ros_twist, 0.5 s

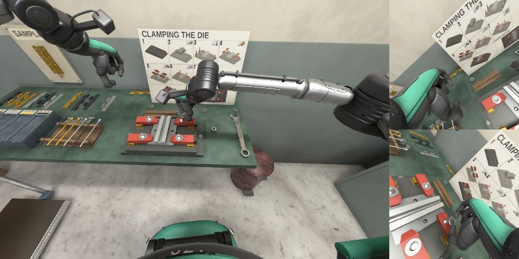R 504 -6 82, 0 0 -100, 92 39 0, 10, tips 18 29 106, 18 64 109, 6 45 64, -10 42 58, -22 42 52. L 555 201 203, 1 0 -100, -99 13 -1, 23, tips 16 -20 107, 17 -73 108, 6 -43 74, -10 -40 66, -21 -39 59. Base. Camera 143 -8 427, 64 -7 -76, -9 -100 1

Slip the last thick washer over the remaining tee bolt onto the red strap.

right_twist: {linear: {x: -0.005, y: 0.012, z: -0.013}, angular: {x: -0.01, y: -0.12, z: 0.01}}
right_gripper: {position: 0.000}
right_thumb: {thumb_x: -0.001, thumb_y: -0.002, thumb_z: 0.002}
right_index: {index_x: 0.001, index_y: -0.002, index_z: -0.001}
right_middle: {middle_x: 0.000, middle_y: 0.000, middle_z: 0.000}
right_ring: {ring_x: -0.002, ring_y: 0.002, ring_z: -0.002}
right_little: {little_x: 0.000, little_y: 0.000, little_z: 0.000}
left_twist: {linear: {x: 0.000, y: 0.000, z: 0.000}, angular: {x: 0.00, y: 0.00, z: 0.00}}
left_gripper: {position: 0.023}
left_thumb: {thumb_x: 0.000, thumb_y: 0.000, thumb_z: 0.000}
left_index: {index_x: 0.000, index_y: 0.000, index_z: 0.000}
left_middle: {middle_x: 0.000, middle_y: 0.000, middle_z: 0.000}
left_ring: {ring_x: 0.000, ring_y: 0.000, ring_z: 0.000}
left_little: {little_x: 0.000, little_y: 0.000, little_z: 0.000}
cmd_vel: {linear: {x: 0.000, y: 0.000}, angular: {z: 0.000}}
